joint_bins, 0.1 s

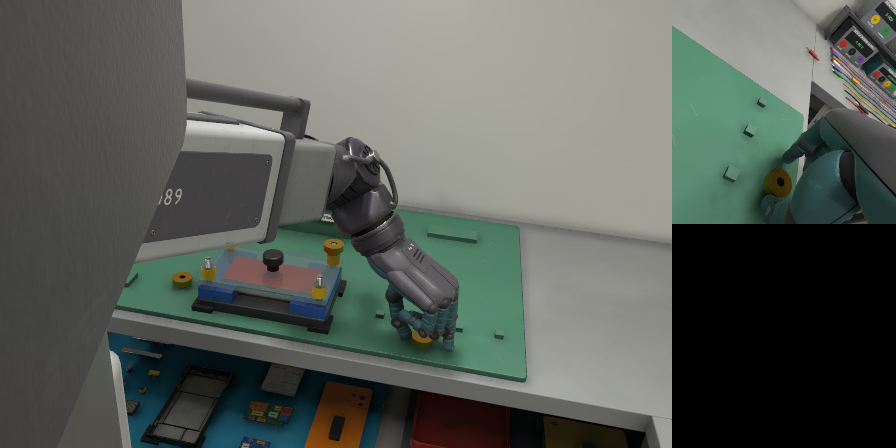R joints 32 71 81 -40 -70 97, 463 -391 24, 0 0 -100, -42 -91 0, 16, tips 15 30 122, 15 84 123, 7 36 87, -9 32 78, -18 32 70. Torso joints 710. Base. Camera -204 -227 536, 88 -7 -47, -5 -100 5

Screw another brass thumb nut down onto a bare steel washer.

128 128 128 128 128 128 34 128 129 128 128 128 128 128 128 128 128 128 128 128 128 128 128 128 128 128
